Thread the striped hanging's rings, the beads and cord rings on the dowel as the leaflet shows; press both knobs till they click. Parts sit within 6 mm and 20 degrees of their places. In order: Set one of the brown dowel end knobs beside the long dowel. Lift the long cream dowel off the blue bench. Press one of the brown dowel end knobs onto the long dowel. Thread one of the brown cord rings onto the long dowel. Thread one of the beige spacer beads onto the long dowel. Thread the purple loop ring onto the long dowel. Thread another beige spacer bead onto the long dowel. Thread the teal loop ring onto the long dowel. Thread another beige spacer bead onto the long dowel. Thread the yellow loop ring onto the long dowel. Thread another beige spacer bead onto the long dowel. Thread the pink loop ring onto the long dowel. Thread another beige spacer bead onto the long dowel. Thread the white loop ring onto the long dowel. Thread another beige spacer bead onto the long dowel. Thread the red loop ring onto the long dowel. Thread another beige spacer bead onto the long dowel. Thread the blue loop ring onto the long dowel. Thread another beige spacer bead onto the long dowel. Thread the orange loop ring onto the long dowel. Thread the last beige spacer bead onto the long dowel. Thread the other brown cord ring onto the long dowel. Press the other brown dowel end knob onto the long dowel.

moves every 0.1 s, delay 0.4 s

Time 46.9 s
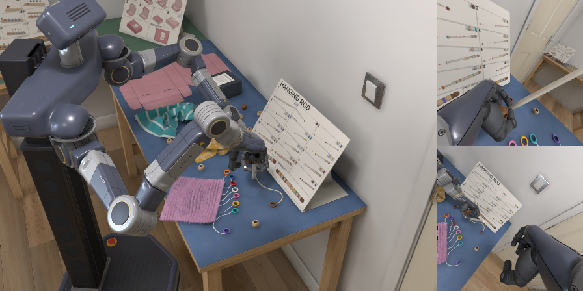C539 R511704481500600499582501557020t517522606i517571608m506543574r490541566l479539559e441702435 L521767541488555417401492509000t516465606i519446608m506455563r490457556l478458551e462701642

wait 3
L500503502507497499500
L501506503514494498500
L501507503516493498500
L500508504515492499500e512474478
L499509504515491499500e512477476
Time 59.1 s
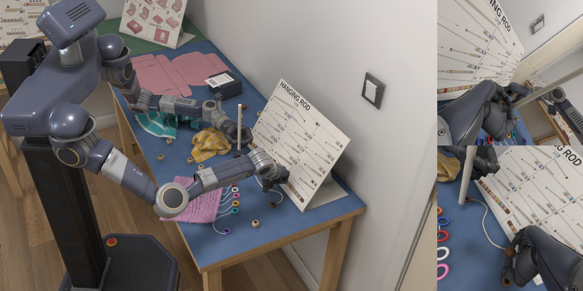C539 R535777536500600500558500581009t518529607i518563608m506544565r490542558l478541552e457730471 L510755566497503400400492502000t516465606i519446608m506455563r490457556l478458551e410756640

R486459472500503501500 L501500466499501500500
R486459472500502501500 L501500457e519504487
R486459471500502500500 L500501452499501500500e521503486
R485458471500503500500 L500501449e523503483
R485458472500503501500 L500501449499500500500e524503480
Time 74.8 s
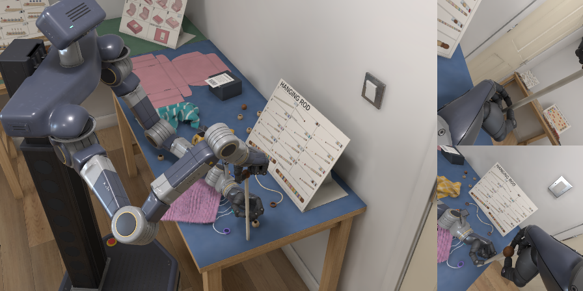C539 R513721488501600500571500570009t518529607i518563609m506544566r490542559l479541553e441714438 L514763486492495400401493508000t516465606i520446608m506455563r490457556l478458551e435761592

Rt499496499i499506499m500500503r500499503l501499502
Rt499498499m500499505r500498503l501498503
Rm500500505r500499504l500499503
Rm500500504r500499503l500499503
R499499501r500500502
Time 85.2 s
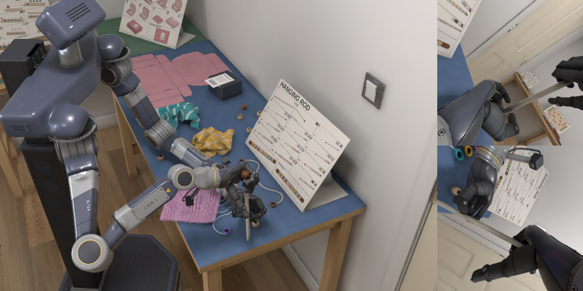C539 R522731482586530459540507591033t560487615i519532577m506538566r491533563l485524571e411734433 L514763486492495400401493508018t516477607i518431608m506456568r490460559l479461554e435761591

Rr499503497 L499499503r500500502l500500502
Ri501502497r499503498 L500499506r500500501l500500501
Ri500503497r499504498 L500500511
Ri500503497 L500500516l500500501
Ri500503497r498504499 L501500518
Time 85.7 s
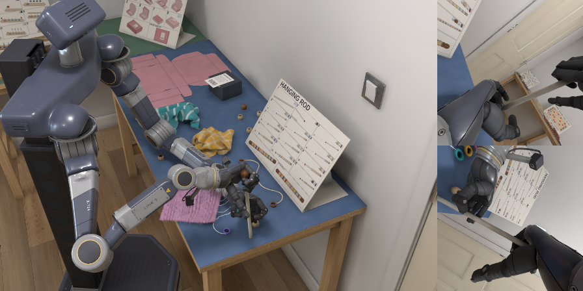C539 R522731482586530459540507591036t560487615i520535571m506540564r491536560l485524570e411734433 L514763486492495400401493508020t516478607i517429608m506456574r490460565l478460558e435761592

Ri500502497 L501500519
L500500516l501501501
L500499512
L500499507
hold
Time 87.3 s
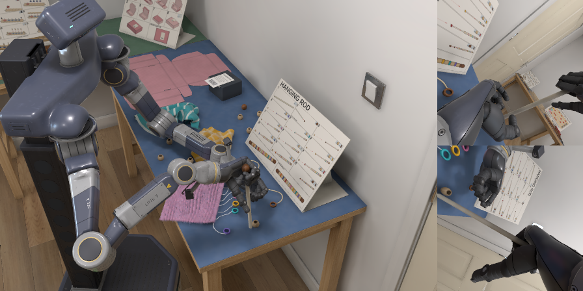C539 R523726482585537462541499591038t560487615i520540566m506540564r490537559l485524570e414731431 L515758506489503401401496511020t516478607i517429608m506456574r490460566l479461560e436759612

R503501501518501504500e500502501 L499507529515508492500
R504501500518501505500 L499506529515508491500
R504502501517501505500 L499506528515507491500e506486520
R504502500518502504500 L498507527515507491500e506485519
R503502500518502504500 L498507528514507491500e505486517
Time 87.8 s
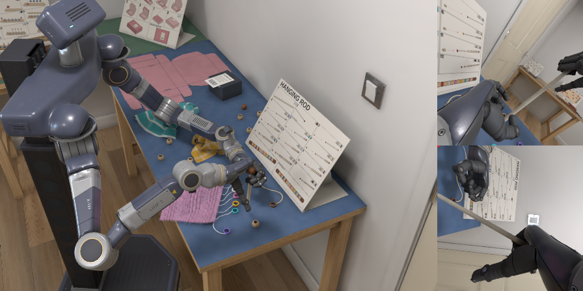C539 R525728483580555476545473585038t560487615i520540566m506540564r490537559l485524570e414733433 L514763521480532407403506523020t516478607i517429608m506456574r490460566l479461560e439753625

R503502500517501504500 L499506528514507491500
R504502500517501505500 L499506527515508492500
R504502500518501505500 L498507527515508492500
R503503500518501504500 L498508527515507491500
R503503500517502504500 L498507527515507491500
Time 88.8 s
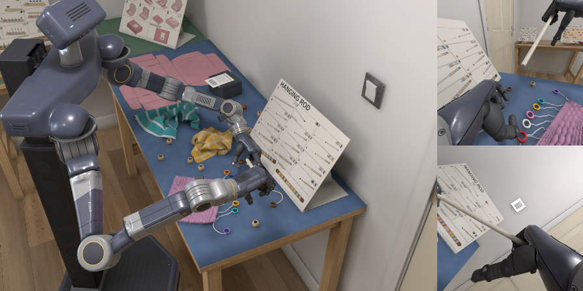C539 R530731484567573516557436551038t560487615i520540566m506540564r490537559l485524570e414741438 L513773553478582447417514555020t516478607i517429608m506456574r490460566l479461560e441739643

R515514504517501505500 L497508527515507491500
R519518505518501505500 L497508526515507492500
R521520506518501504500 L498509525514507492500
R522520506517502504500 L498508523513506492500
R522521506517502504500 L497506519510504494500
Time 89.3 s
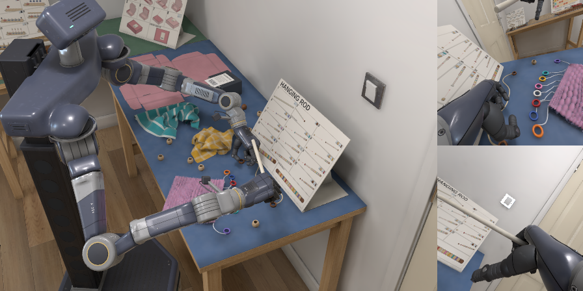C539 R534735486561569539565428526038t560487615i520540566m506540564r490537559l485524570e417746444 L512778569488596474427509568020t516478607i517429608m506456574r490460566l479461560e440733650

R522521506518502504500 L498503512507503496500
R522521506518502505500 L499502506504502498500
R522521506517502505500
R521520506516502504500
R519518506515501503500
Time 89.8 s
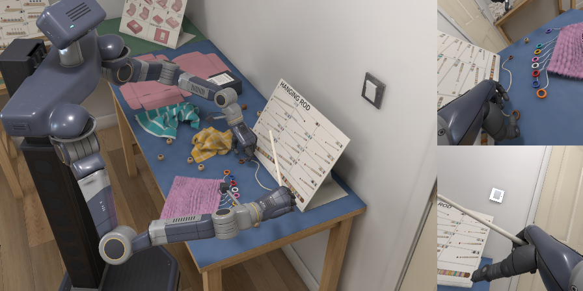C539 R546746490556558559572431500038t560487615i520540566m506540564r490537559l485524570e425751455 L512783582499600498435501576020t516478607i517429608m506456574r490460566l479461560e437730654

R514513504511501503500
R508508503507501502500
R503502501504501501500
R500500500
hold
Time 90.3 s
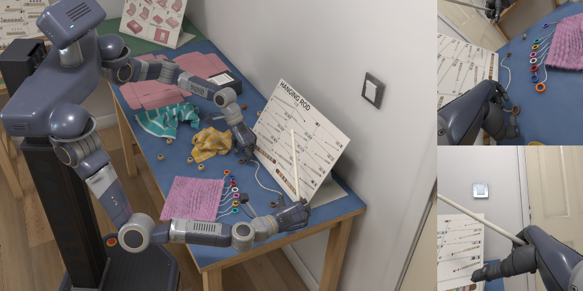C539 R558757494553542574578440479038t560487615i520540566m506540564r490537559l485524570e435751466 L512783583500600500436500577020t516478607i517429608m506456574r490460566l479461560e437730654

hold
hold
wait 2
R499499499 L499500499
hold
R499498499
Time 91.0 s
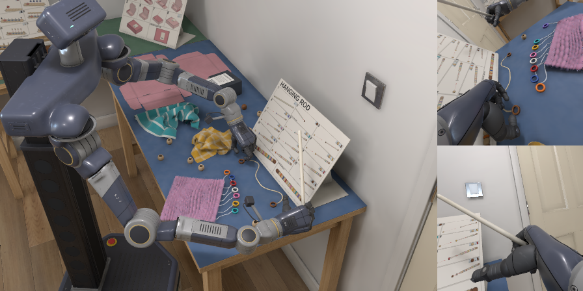C539 R560758494553540575578443475038t560487615i520540566m506540564r490537559l485524570e437750467 L512783582500600500436500577020t516478607i517429608m506456574r490460566l479461560e437730654

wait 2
L499510500
L499519501e499506496
L499517501
L500509500
L499504500
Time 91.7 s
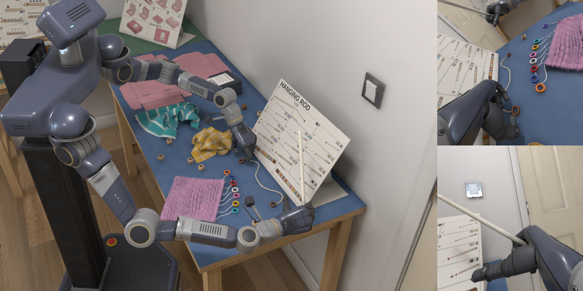C539 R560758494553540575578443475038t560487615i520540566m506540564r490537559l485524570e437750467 L512784582500600500436500577020t516478607i517429608m506456574r490460566l479461560e437731653

hold
L499499500
hold
Lt501496500i501504500
Lt501495500i501505500
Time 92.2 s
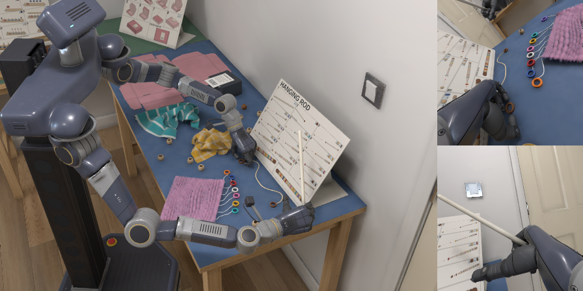C539 R560758494553540575578443475038t560487615i520540566m506540564r490537559l485524570e437750467 L512791583500600500436500577020t516478607i517429608m506456574r490460566l479461560e436732652

hold
Lt500497500i500505500
Li500505500
Lt500498500i500505500
Lt500501500i500502500
Lt500499499i500501499l500500499
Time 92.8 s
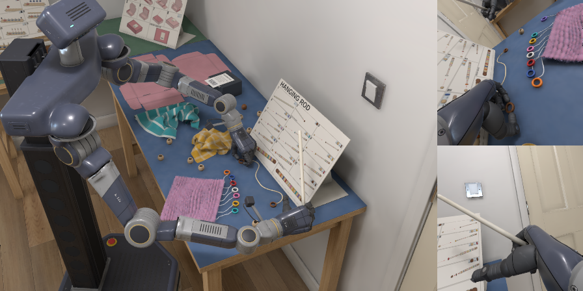C539 R560758494553540575578443475038t560487615i520540566m506540564r490537559l485524570e437750467 L512790582500600500436500577012t517473607i518434608m506456574r490460566l479461560e436732652

Lt500497498i500503498m500500497r500500497l500500497
Ll501500497
Lt501496499i501504499m500500497r500500497
Lm500500497r500500497l501499497
Lt500497499m500500497
L499499500i501505498m500500497r500500497
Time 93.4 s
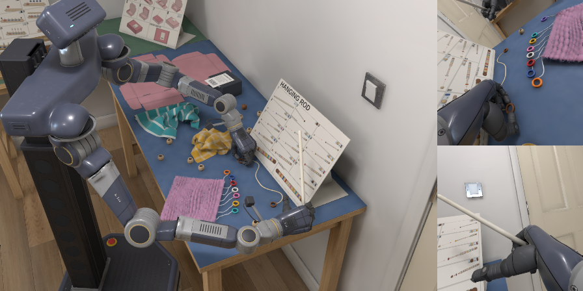C539 R560758494553540575578443475038t560487615i520540566m506540564r490537559l485524570e437750467 L512790582500600500436500577010t517471606i518437608m507456572r490460564l479461558e436732652

L499492500m500500497r500500497l500500498
L500483499500499500500
R498499500 L503476496499496502500m500500497r500499498l500499498
L506474493497493504500
L510474489495489505500e516489496
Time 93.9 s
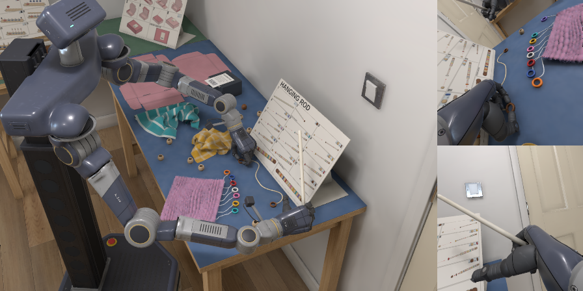C539 R560758494553540575578443475038t560487615i520540566m506540564r490537559l485524570e437750467 L512790583500600500436500577009t518471607i518437608m507456568r490460560l479460555e437732652

L512476486494486507500m500499499r499499499
L514476486494484508500
L514476486494484508500
L514477486494484507500
L513477485494484507500
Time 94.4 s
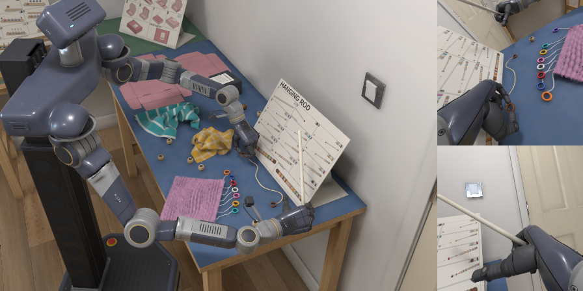C539 R560758494553540575578443475038t560487615i520540566m506540564r490537559l485524570e436750467 L515777579494600494427500568009t518471607i518437608m507456564r491459558l479459552e443726652

L513477486494485508500e517488489
L514476486493485507500e517486489
L514477486493484507500
L513477486494484508500
L512477486494484508500
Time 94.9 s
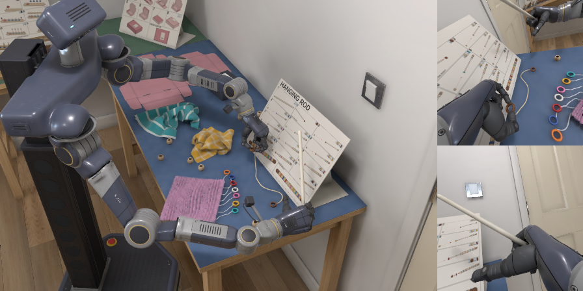C539 R560758494553540575578443475038t560487615i520540566m506540564r490537559l485524570e436750467 L523765570483596479410494544010t518471607i518437608m507455564r490459558l479459552e452721646

L512477485494484507500
L513477486494484507500
L513477486494485508500
L513477486493485508500
L512477486493484507500e512485485
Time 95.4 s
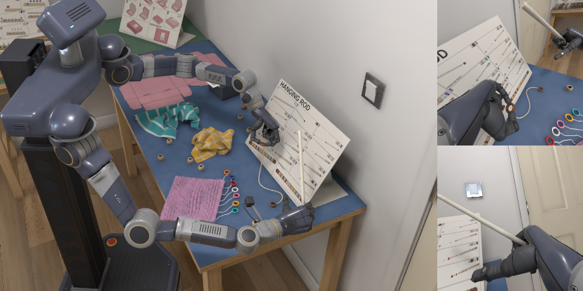C539 R560758494553540575578443475038t560487615i520540566m506540564r490537559l485524570e436750467 L531752562479590461403484517010t518471607i518437608m507455564r490459558l479459552e460715640

L512477486494484507500
L512477486494484508500
L512477485494484508500
L512477486494485507500
L512477486494485507500
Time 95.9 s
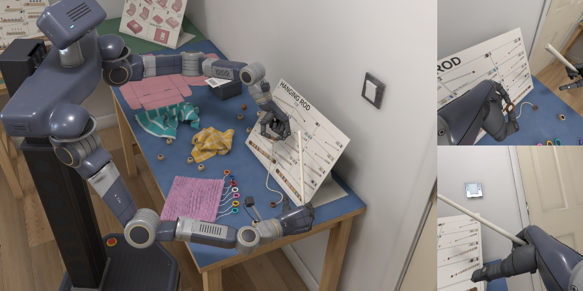C539 R560758494553540575578443475038t560487615i520540566m506540564r490537559l485524570e436750467 L539740554480581444405470490010t518471607i518437608m507455564r490459558l479459552e467707632

L511477486493484508500
L511477485493484508500
L511477486494484507500e507480478
L511478486494485507500e506481476
L509480487495487506500
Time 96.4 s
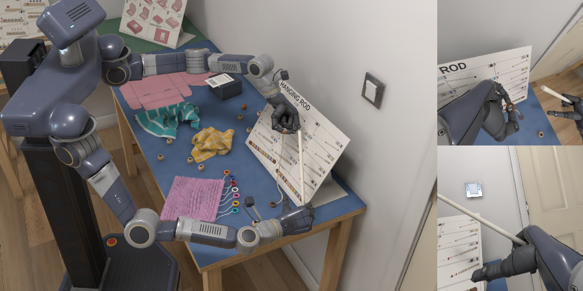C539 R560758494553540575578443475038t560487615i520540566m506540564r490537559l485524570e436750467 L547727545488571430417454468010t518471607i518437608m507455564r490459558l479459552e472700621

L507485491496490505500
L504490495497493503500
L501494498
L499498500500499500500
hold
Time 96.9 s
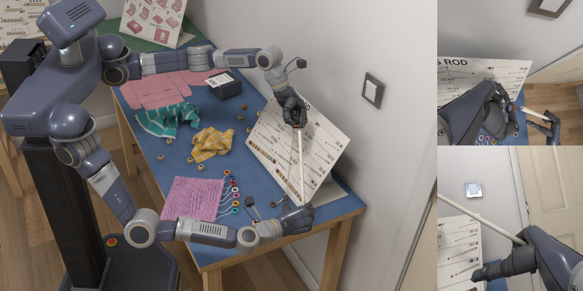C539 R560758494553540575578443475038t560487615i520540566m506540564r490537559l485524570e436750467 L553715537499562421435440454010t518471607i518437608m507455564r490459558l479459552e475691610

hold
hold
hold
hold
hold
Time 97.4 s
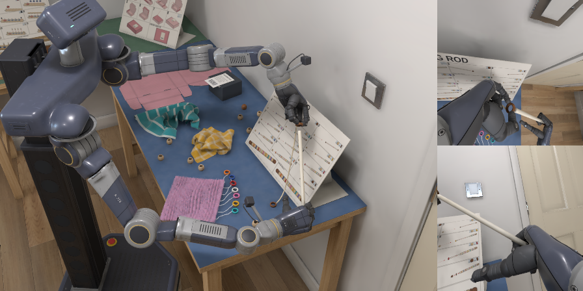C539 R560758494553540575578443475038t560487615i520540566m506540564r490537559l485524570e436750467 L555714536502560420438438452010t518471607i518437608m507455564r490459558l479459552e475691608

hold
hold
hold
L499501499498500500500
L499503497496500500500
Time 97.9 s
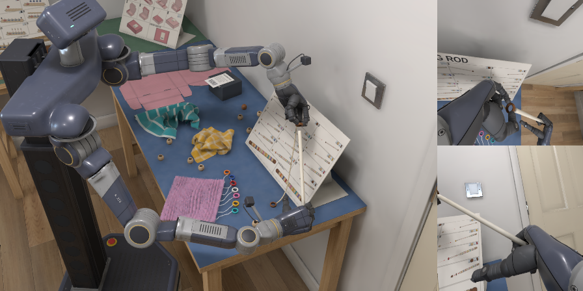C539 R560758494553540575578443475038t560487615i520540566m506540564r490537559l485524570e436750467 L555714536502560420438438452010t518471607i518437608m507455564r490459558l479459552e475691608

L499505495
L498505493
L498505492
L498505491
L498506491
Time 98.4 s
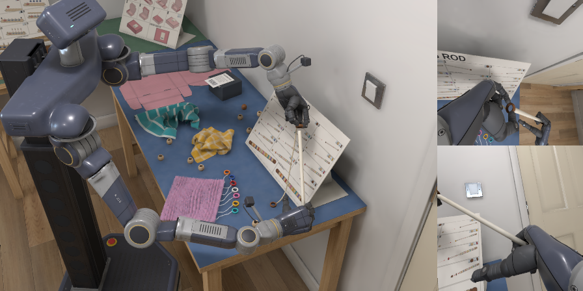C539 R560758494553540575578443475038t560487615i520540566m506540564r490537559l485524570e436750467 L555715535502557418438436454010t518471607i518437608m507455564r490459558l479459552e475692608

L498507491
L499507491
L499506492
L498503495
hold
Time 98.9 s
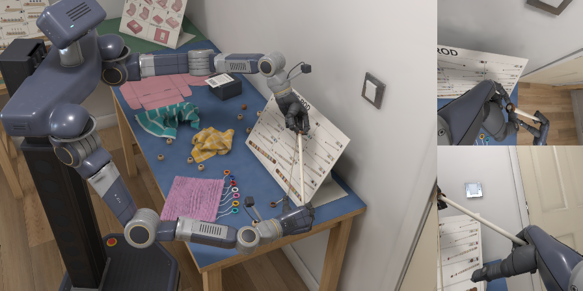C539 R560758494553540575578443475038t560487615i520540566m506540564r490537559l485524570e436750467 L554719530502557418438436454010t518471607i518437608m507455564r490459558l479459552e476694605

hold
hold
hold
Lt500499499i500503499
Lt500501500i500501500
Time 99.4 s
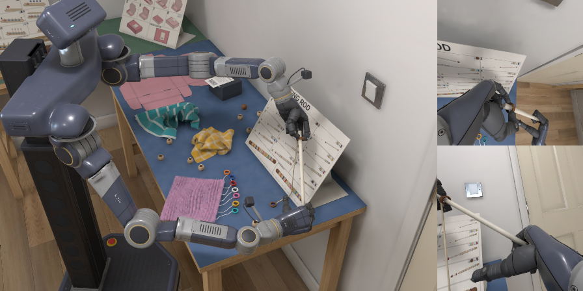C539 R560758494553540575578443475038t560487615i520540566m506540564r490537559l485524570e436750467 L555720527502557418438436454010t518471607i518437608m507455564r490459558l479459552e476695603

Lt500502500i500498500
Lt500503501i500497500
Lt499506500i499492500m500501502r500500502l500501501
Lm500501505r500500503l500500503
Lm500501507r500501503l500501503
Lm500500506r500500502
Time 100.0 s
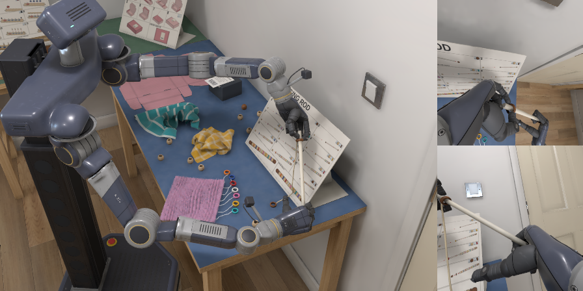C539 R560758494553540575578443475038t560487615i520540566m506540564r490537559l485524570e436750467 L555720527502557418438436454012t518473607i518436608m507455564r490459558l479459552e476695603

Lm500500505r500500502l500500502
L499499501r500500502l500500502
L499496506m500500502r500500502
L498490514r500500502l500500502
L496489517501501500500r500500502
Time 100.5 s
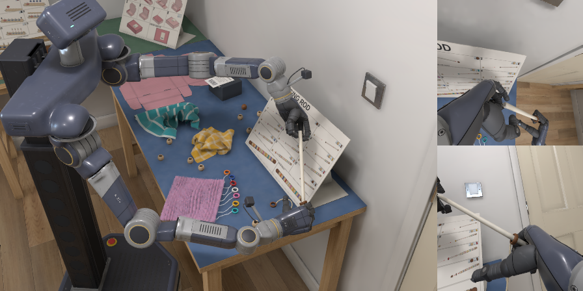C539 R560758494553540575578443475038t560487615i520540566m506540564r490537559l485524570e436750467 L555720527502557418438436454020t517478607i517429608m507456572r490459561l478460556e476695603

L493495514503504498500r500500502
L488505506505507496500r500500502l501500501e500501510
L484516499508509495500m500500501e499504508
L480522493510511494500r500501501e499507505
L478526491510513494500l500501501
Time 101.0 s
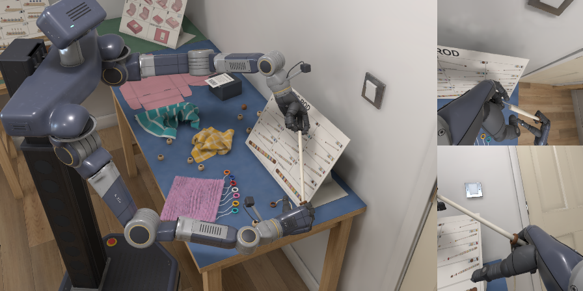C539 R560758494553540575578443475038t560487615i520540566m506540564r490537559l485524570e436750467 L553717533500559419436438454020t517478607i517429608m507456574r490459564l478460558e475694608

L477528490510513494500
L477527490510513493500
L477527490511513493500
L477527490511513493500
L477527489510513493500e500505498
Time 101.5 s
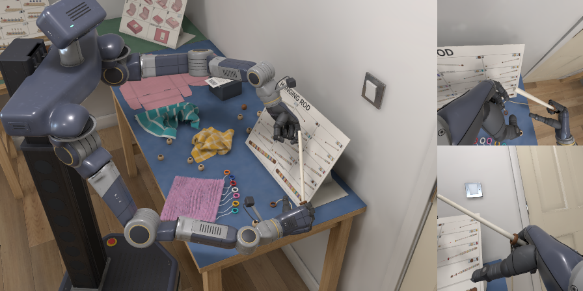C539 R560758494553540575578443475038t560487615i520540566m506540564r490537559l485524570e436750467 L543730530491573432421453460020t517478607i517429608m507456575r490460566l478461560e475698612

L476527490510513494500
L476527490511513494500
L476528489511513493500
L477527489510513493500
L477527489510513493500e501504489
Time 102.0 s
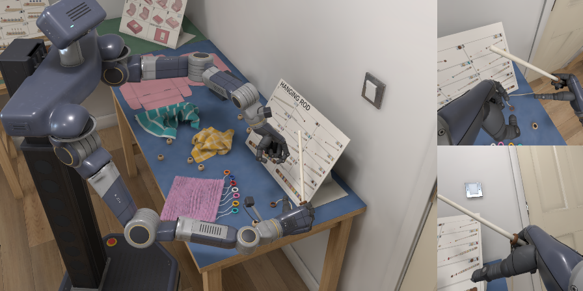C539 R560759494553540575578443475038t560487615i520540566m506540564r490537559l485524570e436750467 L531746524487586451408471473020t517478607i517429608m507456575r490460566l478461560e474702612

L478527489510513493500e501503487
L480528487511513493500e501504482
L486529483511513494500e500506477
L495529478510513494500e499508470
L503528475510513493500e497508465
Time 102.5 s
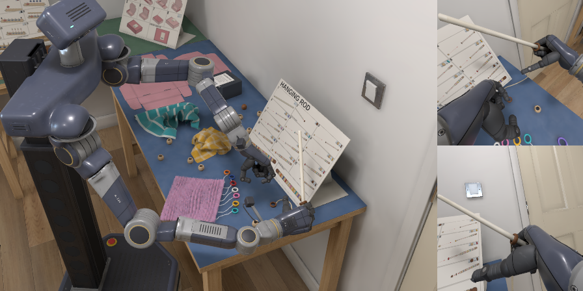C539 R560758494553540575578443475038t560487615i520540566m506540564r490537559l485524570e436750467 L519762519489595472401486493020t517478607i517429608m507456575r490460566l478461560e475705607

L508527473510512493500e495507459
L509522477508509494500
L506515483505507496500
L503508491502504498500
L501503498
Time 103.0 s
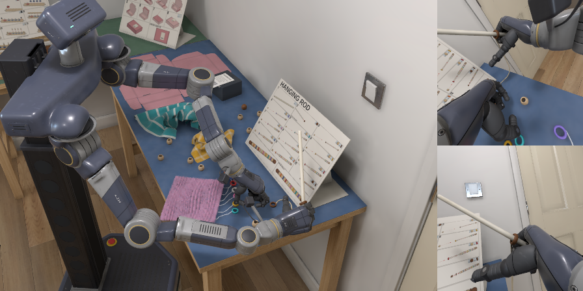C539 R560758494553540575578443475038t560487615i520540566m506540564r490537559l485524570e436750467 L518778507496600495401497516020t517478607i517429608m507456575r490460566l478461560e474709589

L500500501500500499500
hold
hold
hold
hold
